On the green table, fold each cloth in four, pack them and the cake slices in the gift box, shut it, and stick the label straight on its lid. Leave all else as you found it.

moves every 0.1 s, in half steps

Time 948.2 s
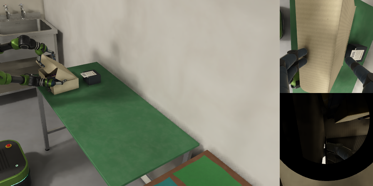C531 R377742676577511563436500577000t500493645i512507646m488506646e287689591 L345713690529592525571462559081t500549645i512452646m488450646e233688672

L501518504506500495500
L503516506506500495500m500502500
L503516506
L504516504m500503500
Rt500525485m500479489 L505516506502500496500
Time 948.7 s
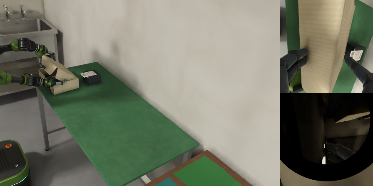C531 R377742676577511563436500577000t500493645i512507646m488506646e288689591 L346716691531591527570459558080t500549645i512453646m488451646e232688672

L505514506
L505514506
L505514506500500500500
L507514507
L508512509i500499501
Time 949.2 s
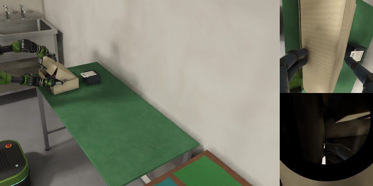C531 R377742676577511563436500577000t500493645i512507646m488506646e288689591 L348719692532591527570458558080t500549645i512452646m488452646e232688672

L508512509499500501500m500500501
L508512509
L508512509499500501500i500501500m500501501
L508512509499500501500
L508510509500500503500i500502500
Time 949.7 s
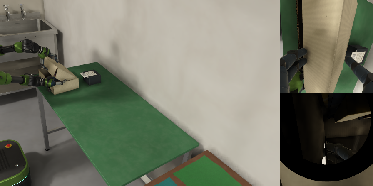C531 R377742676577510563436500577000t500493645i512507646m488506646e288689591 L349721694530592525570461559081t500549645i512451647m488451647e234688672

L508508509500500503500
L508506509499500501500m500502500
Li500502500
Lm500503500
hold
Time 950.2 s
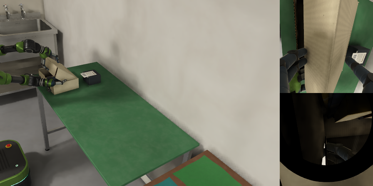C531 R377742676577510563436500577000t500493645i512507646m488506646e288689591 L351722695529593524571462559081t500549645i512451647m488451647e236688673

Li500502500
hold
Li500502500
hold
Lm500503500
Lt500495500i500501500m500501500
hold
L497502500t500495500i500500501m500500501
L494500497t500495500i500501500m500501500
Lt500497500i500503500m500503500
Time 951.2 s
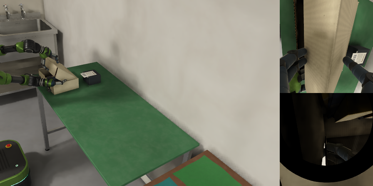C531 R377742676577510563436500577000t500493645i512507646m488506646e288689591 L350722695529593524571462559076t500544645i512451647m488451647e236688673

L496500496500500500500t500495500i500506500m500506500
Lt500495500i500507500m500507500
Lt500495500m500507500
L499498501t500495500i500507500m500507500
hold
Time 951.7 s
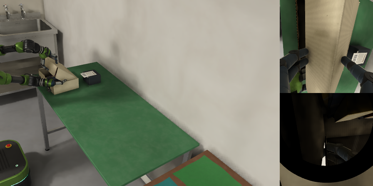C531 R377742676577510563436500577000t500493645i512507646m488506646e288689591 L350722694529593524571462559068t500540645i512455647m488454646e236688673

Lt500495499
Lt500495499i500506500m500506500
hold
Lt500495500
Rm500479487 L499500499
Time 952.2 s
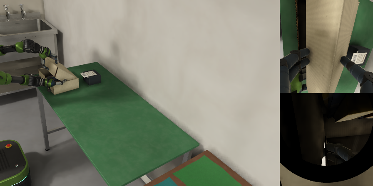C531 R377742676577510563436500577000t500493645i512507646m488506646e288689591 L350721694529593524571462559065t500538645i512457647m488457647e236688673

Rt500513494i500490496m500489495
R497502497t500501500i500499500m500499500
R497500497t500499500i500501500m500501500
R497500497t500498500i500503500m500503500
R497498497t500497499i500504499m500504499
R497496497t500493499i500508500m500507500
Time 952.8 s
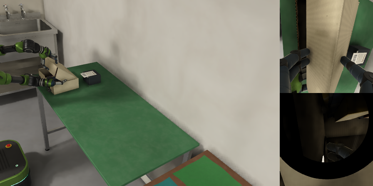C531 R377742676577510563437500577005t500488646i512510646m488510646e287689591 L350721694529593524571462559064t500538645i512457647m488457647e236688673

Rt500493499i500509500
Ri500508501m500505501
Rt500498500i500506500
hold
Ri500502500
Ri500500501
